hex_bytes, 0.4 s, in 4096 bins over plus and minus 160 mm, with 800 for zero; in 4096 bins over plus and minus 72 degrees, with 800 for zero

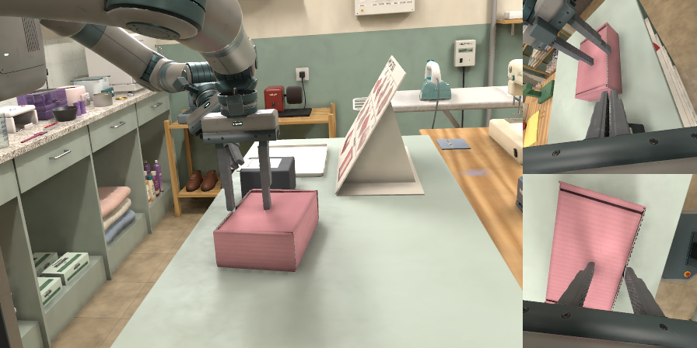R -47 331 925, 2 100 -1, -99 2 15, 56. L -75 295 1089, 31 61 -73, -81 57 13, 4. Base. Camera 406, -2 29 96, 100 7 0

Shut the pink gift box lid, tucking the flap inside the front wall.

7FC8037FF80080080091357DA1634594B7ED921B9C800800800
